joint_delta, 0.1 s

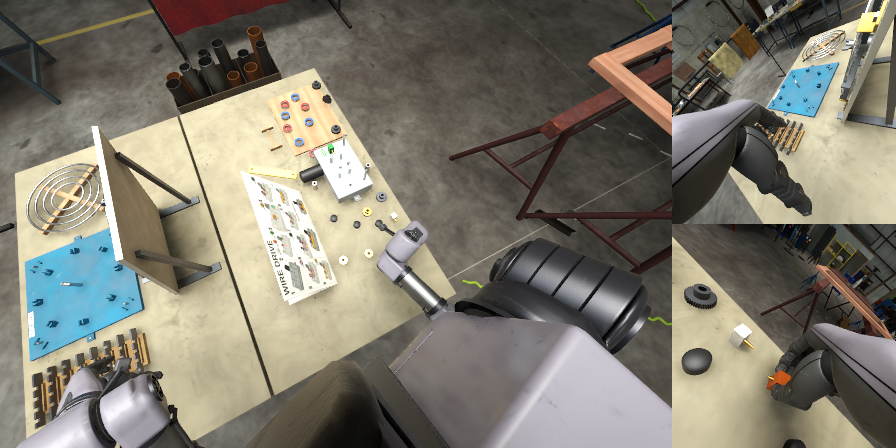R joints -33 -1 113 -38 -82 97, 195 -374 31, 0 0 -100, -1 -100 0, 16, tips 15 30 124, 22 60 125, 5 62 125, -11 40 65, -27 38 59. L joints -3 29 140 3 -109 49, 380 394 288, 0 0 -100, -78 -63 0, 96, tips 15 12 123, 26 -105 124, 5 -106 125, -16 -106 122, -40 -102 103. Torso joints 637. Base. Camera 199 -34 842, 24 -21 -95, -66 -75 0

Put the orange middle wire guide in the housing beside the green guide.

R500500500500500500484t504534484i499482493m500484492r500500497l500500497 B500500500
